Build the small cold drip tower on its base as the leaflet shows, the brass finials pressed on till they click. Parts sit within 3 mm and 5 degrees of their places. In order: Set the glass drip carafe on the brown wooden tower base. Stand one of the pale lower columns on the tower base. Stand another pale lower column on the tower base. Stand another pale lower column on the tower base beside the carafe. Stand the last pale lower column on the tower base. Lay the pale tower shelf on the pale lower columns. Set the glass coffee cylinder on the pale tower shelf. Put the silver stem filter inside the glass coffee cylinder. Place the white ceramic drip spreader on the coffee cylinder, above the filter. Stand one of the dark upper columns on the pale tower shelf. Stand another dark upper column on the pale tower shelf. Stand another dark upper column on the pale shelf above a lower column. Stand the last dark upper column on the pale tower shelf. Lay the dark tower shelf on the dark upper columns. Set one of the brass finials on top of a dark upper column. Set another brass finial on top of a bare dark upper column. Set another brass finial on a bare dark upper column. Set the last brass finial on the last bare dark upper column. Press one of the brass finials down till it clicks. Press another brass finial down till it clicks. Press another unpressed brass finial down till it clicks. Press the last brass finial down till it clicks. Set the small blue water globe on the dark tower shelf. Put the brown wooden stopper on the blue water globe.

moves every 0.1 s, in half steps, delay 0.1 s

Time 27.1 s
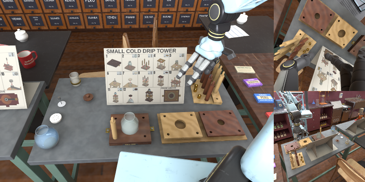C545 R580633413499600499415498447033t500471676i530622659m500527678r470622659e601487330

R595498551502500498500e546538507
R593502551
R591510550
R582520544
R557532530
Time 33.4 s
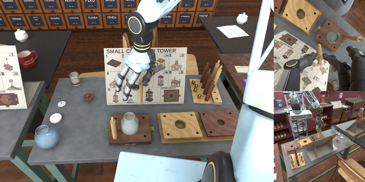C545 R502635393498600499417498444015t500480675i530595676m500518677r470594676e560480341

R400532464
R407540469
R435546478500498502500
R467546488
R489528494
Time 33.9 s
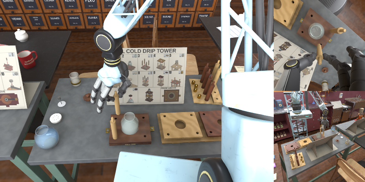C545 R477645385499600499417498444015t500480675i530595676m500518677r470594676e542486350

hold
R500500500500500502500
hold
hold
R500502500
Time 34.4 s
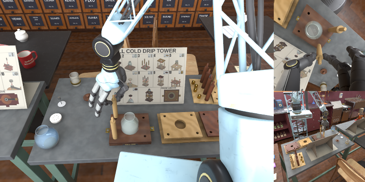C545 R476649384497600499417497444015t500480675i530595676m500518677r470594676e540488352

R498506500
R498510500
R500510500
R500508500
R500508500
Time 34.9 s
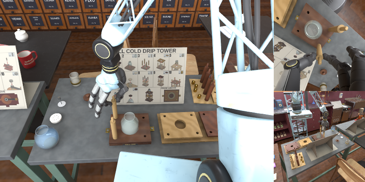C545 R475651384497600499418497443015t500480675i530595676m500518677r470594676e539489353

R500508500
R500508500
R500510500
R500510500
hold
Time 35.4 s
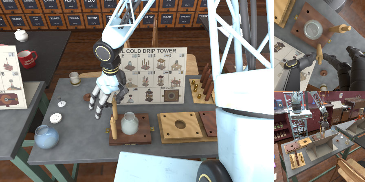C545 R475653385497600499418497444015t500480675i530595676m500518677r470594676e538490355

hold
Rt500516494m500474488
Rt500506498m500491497
Rt500499500m500500501
Rm500501500
Rt500499500
Rt500499500m500500499
Rt500497500m500502500
Rt500493500i500510495m500506500r500510495
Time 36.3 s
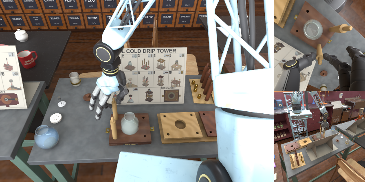C545 R475654385497600499418497443020t500478675i530595676m500521678r470594676e538491355

Rt500493500i500519489m500506500r500519489
Ri500520488m500504500r500520488
R500496500t500498500i500518488r500519487e509502502
R500478500i500512491r500513491
R500458500i500508494r500508494
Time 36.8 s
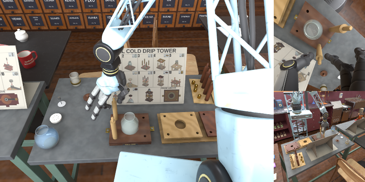C545 R475654385497600499418497444033t500471675i530616664m500527678r470615664e538491355

R500446498i500505496r500504497
R502442500
R509436502498504500500
R518428509498508500500
R543432522500510500500
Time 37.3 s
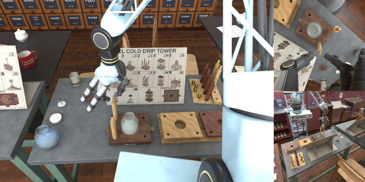C545 R476640385497600499417497444033t500471675i530625657m500527678r470624657e544483347

R568442536500514498500
R588458544498518498500
R595470549498520500500
R597480551500520500500
R597484551500522498500
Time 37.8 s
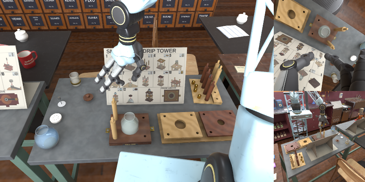C545 R494626394497600499410497456033t500471675i530625657m500527678r470624657e557477337

R597484551500522498500
R597484551500522498500
R599484550500524498500
R597484551500526498500
R598484553500526498500
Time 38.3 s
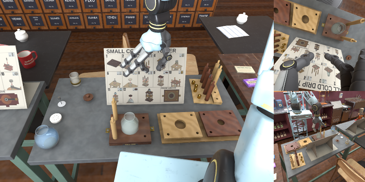C545 R521621408497600499403497476033t500471675i530625657m500527678r470624657e568476334

R597484551500526498500e536510499
R597482551502526498500
R597484551502526498500
R595484549500526498500
R595484551500526498500
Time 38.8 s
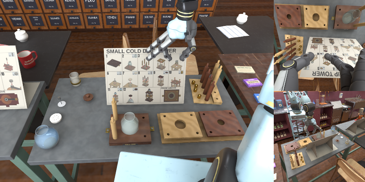C545 R548617422498600499400498501033t500471675i530625657m500527678r470624657e578479333

R597484551502526498500
R597484551502524498500
R599486550500524500500
R597492551500524500500
R598498553502524498500
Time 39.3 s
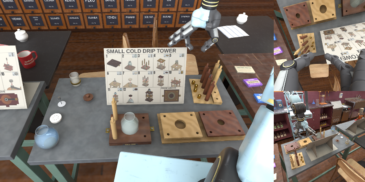C545 R574612435498600499403499524033t500471675i530625657m500527678r470624657e586484337

R597504551502524498500
R597514551502522498500
R595528549502522498500e537552536
R586546547502520498500
R577564540502518498500
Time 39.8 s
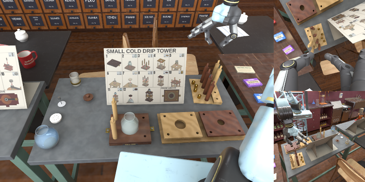C545 R603616450499600500412499547033t500471675i530625657m500527678r470624657e597499347

R557582532502518498500
R537592522502516500500
R519584513502510500500
R509564504502506498500
R500534500502504498500
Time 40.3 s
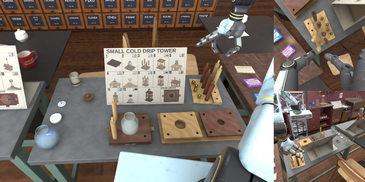C545 R615636456499600500418499558033t500471675i530625657m500527678r470624657e601512355

hold
hold
hold
R502518500
R504538499
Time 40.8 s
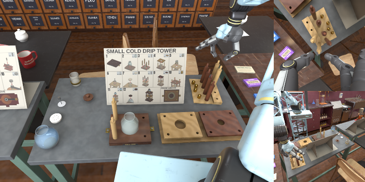C545 R615640456500600500420500559033t500471675i530625657m500527678r470624657e601513357

R502550500
R500550502
R498546500
R500540500
R500524500
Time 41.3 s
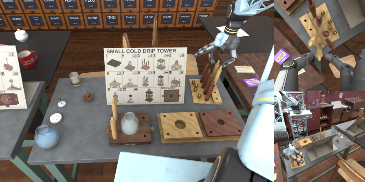C545 R615652456500600500419500559033t500471675i530625657m500527678r470624657e602519360

hold
hold
R500498498
Rm500499500
Rt500504500m500496500
